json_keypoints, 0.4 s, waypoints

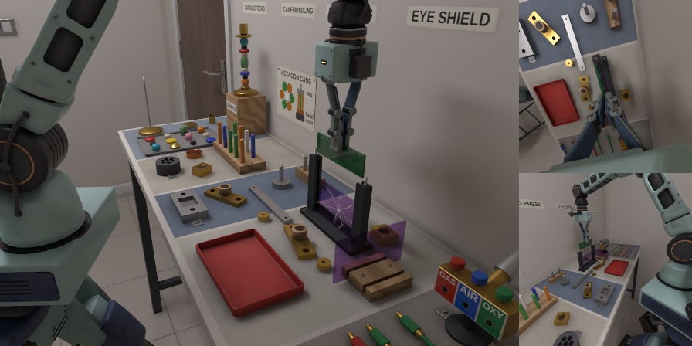R 564 122 202, 0 0 -100, 91 42 0, 3. Base. Camera 399 -592 461, 1 91 -41, 100 -2 -1
{"arm": {"points": [563.4, 121.6, 322.0, 553.5, 117.0, 201.9, 574.1, 126.5, 202.0]}, "base": [0.0, 0.0, 0.000]}

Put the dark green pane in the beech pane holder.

{"arm": {"points": [583.0, 58.1, 354.2, 577.0, 50.3, 234.2, 588.4, 66.7, 234.2]}, "base": [-0.1, 0.0, 0.000]}
